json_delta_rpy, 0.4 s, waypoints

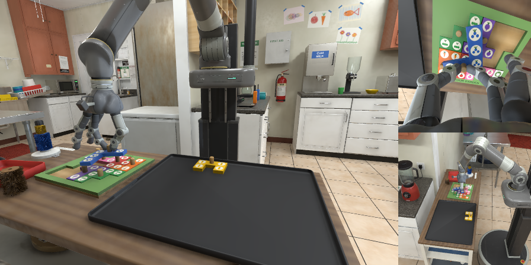R 513 -274 97, 0 -5 -100, 1 -100 5, 8, tips 0 -19 175, 30 95 176, 0 13 177, -30 95 176. Base. Camera 1046 170 292, -94 -24 -25, -24 97 -3

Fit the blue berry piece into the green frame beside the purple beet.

{"arm": {"position": {"x": -13.0, "y": -66.9, "z": -13.8}, "rotation": {"roll": -0.4, "pitch": -0.3, "yaw": -21.4}, "grip": 0.00, "thumb": {"thumb_x": 0.0, "thumb_y": 17.2, "thumb_z": -7.8}, "index": {"index_x": 0.0, "index_y": -0.4, "index_z": 0.2}, "middle": {"middle_x": 0.0, "middle_y": -26.4, "middle_z": -14.1}, "ring": {"ring_x": 0.0, "ring_y": -0.8, "ring_z": 0.4}}, "base": {"forward": -0.1, "left": 0.0, "turn_left": 0.0}}
